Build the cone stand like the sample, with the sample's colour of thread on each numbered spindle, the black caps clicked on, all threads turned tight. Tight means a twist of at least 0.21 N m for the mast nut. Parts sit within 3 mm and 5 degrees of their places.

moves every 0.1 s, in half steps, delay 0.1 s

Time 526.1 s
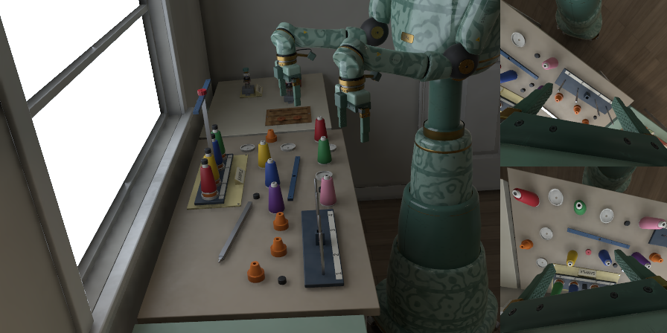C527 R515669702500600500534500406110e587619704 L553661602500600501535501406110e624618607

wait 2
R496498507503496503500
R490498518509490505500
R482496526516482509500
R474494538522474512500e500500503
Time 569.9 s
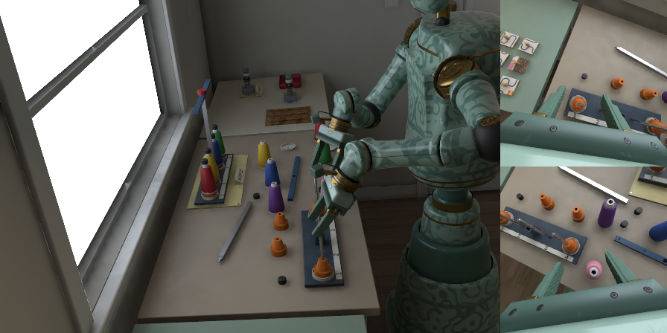C527 R532700633459587474448501586078e580690702 L518693541443582498497500600066e610629508

R485480624505516488500e503502559
R484494628507518490500e496488591
R484500628507518490500e492474608
R486496630507518490500e491460618
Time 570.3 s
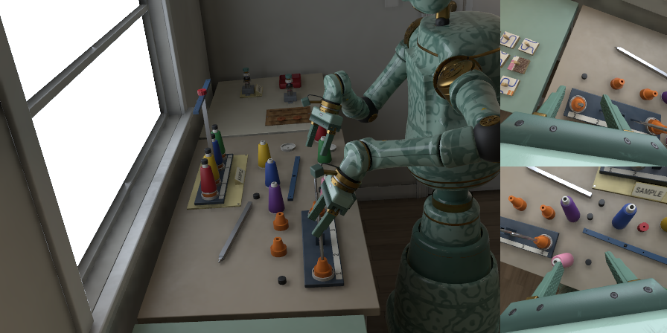C527 R530696658463591481458502591078e580690715 L518693541443582498497500600066e610629508

R487492625507516490500e495454614
R487488607507514493500
R491490578504512496500
R497494545503508497500
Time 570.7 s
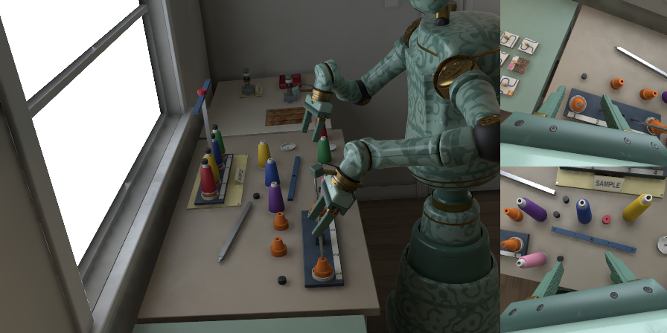C527 R527695682466593488468500595078e580682737 L518693541443582498497500600066e610629508

R500496521
hold
R500500500
hold
R500494500e494480513 L500494500
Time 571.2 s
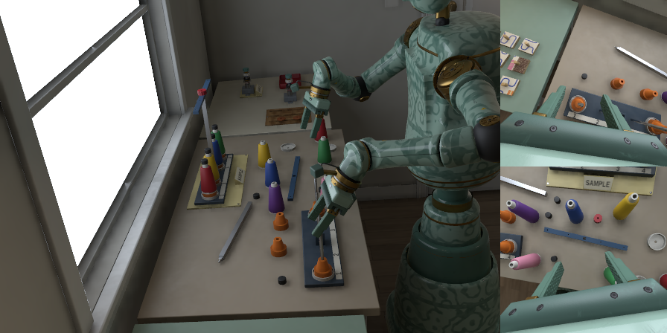C527 R527694686467594490471500596078e581679742 L518693541443582498497500600066e610629508

R500480500e485434540 L500480500e503484500
R501464501e483396552 L501462501e503468500
R503450503e485380546 L501448501e504458501
R501444501e489384536 L503444500e504456501
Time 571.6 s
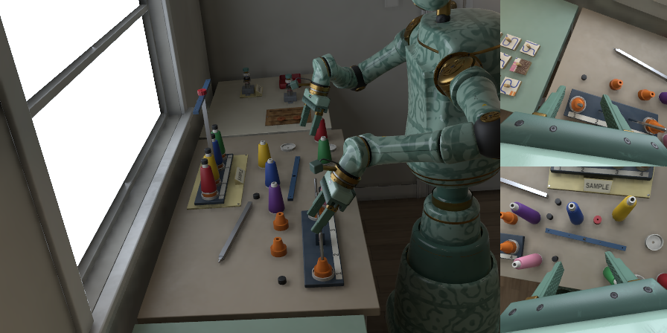C527 R527690686467594490471499596078e578668748 L517689541442582498497500600066e611625508

R500448500e491398525 L500448500e504458501
R499452501e497408519 L499454501e503462500
R501464501e501424514 L500466500e500468500
R501478501e502438510 L500480500e499476501
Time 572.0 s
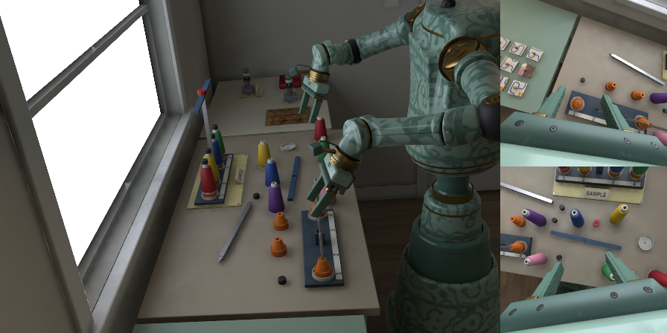C527 R527679686467594490471500596078e576645754 L517678541442582498497500600066e611617508

R500494500e500464506 Le500490500
hold
hold
L500496500
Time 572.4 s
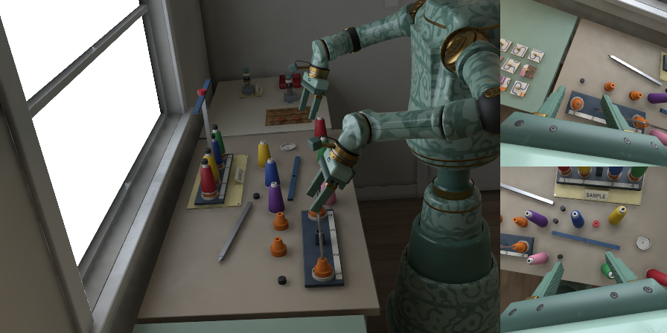C527 R527677686467594490471500596078e576637755 L518676541443582498497500600066e611614508

hold
B500502500
B500507500
B500516500
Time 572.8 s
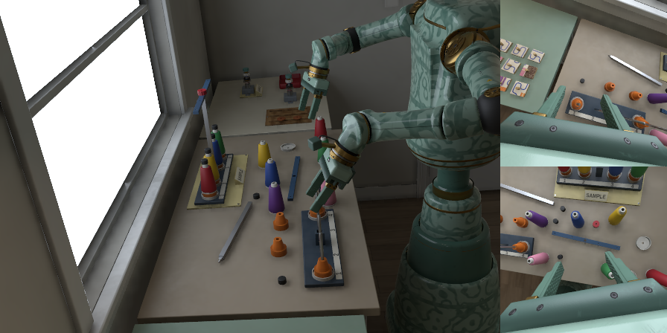C527 R527677686467594490471500596078e576637755 L517676541443582498497500600066e611614508

B500525500
B500532500
B500538500
B499544500
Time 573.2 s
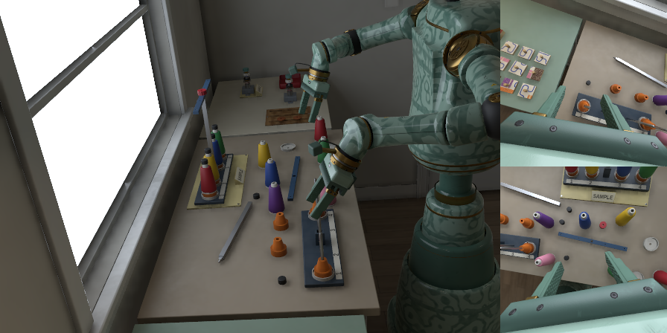C527 R526677676467594490471500596078e576637746 L517676532443582498496500600066e611614499

B499549500
B500552501
B500552501
B500551500
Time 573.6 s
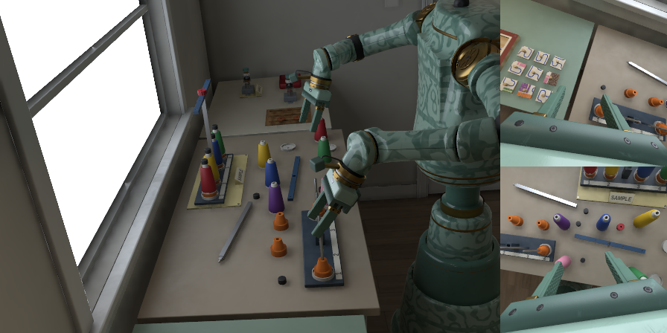C527 R525677656467594490471500596078e575637726 L516676512443582498496500600066e610614479

B500549500
B500545500
B499541500
B499535500
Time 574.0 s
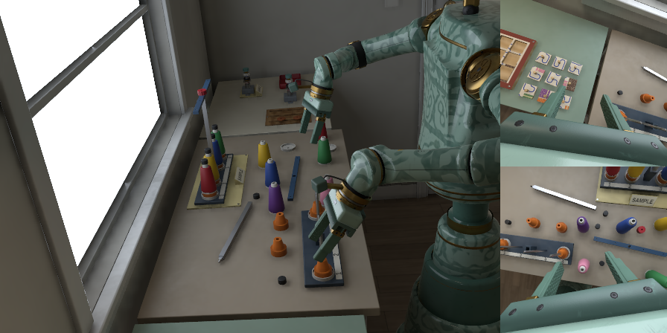C527 R524677636467594490471500596078e573637705 L515676491443582498496500600066e609614459

B500528500
B500520500
B500511500
hold
